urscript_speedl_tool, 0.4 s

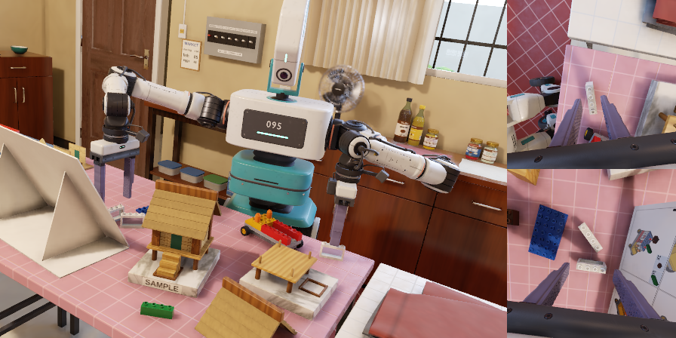R -321 500 1119, 0 100 0, -52 0 -85, 84. L 286 508 1053, 0 100 0, -18 0 -98, 36. Base. Camera 1371, 4 31 95, 99 -13 0

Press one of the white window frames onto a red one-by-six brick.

speedl(in_tool([0.000, 0.000, 0.000, 0.00, 0.00, 0.00]), a=5) # right
rq_move(87) # right
speedl(in_tool([0.000, -0.001, 0.051, 0.00, 0.00, 0.00]), a=5) # left
rq_move(182) # left
set_base([0.000, 0.000, 0.000])
